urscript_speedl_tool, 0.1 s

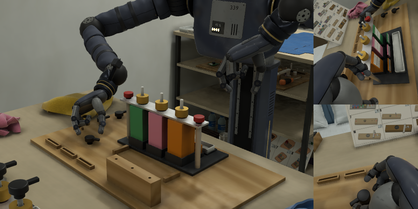R -190 522 1191, 17 66 -73, -95 -8 -30, 29, tips 15 16 124, 15 77 125, 6 43 74, -10 40 66, -21 40 62. L 202 344 1037, 0 100 0, 95 0 -31, 42, tips 15 -18 124, 24 -75 125, 6 -75 125, -10 -40 66, -21 -39 60. Base. Camera 1371, 0 35 94, 100 0 0

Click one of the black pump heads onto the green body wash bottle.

speedl(in_tool([0.025, 0.005, -0.018, 0.43, -0.76, -0.76]), a=5) # right
rq_move(178) # right
set_thumb([0.000, 0.000, 0.000]) # right
set_index([0.000, 0.000, 0.000]) # right
set_middle([0.000, 0.000, 0.000]) # right
set_ring([0.000, 0.000, 0.000]) # right
set_little([0.000, -0.001, -0.011]) # right
speedl(in_tool([0.000, 0.000, 0.000, 0.00, 0.00, 0.00]), a=5) # left
rq_move(143) # left
set_thumb([0.000, 0.000, 0.000]) # left
set_index([0.000, 0.000, 0.000]) # left
set_middle([0.000, 0.000, 0.000]) # left
set_ring([0.000, 0.000, 0.000]) # left
set_little([0.000, 0.000, 0.000]) # left
set_base([0.000, 0.000, 0.00])
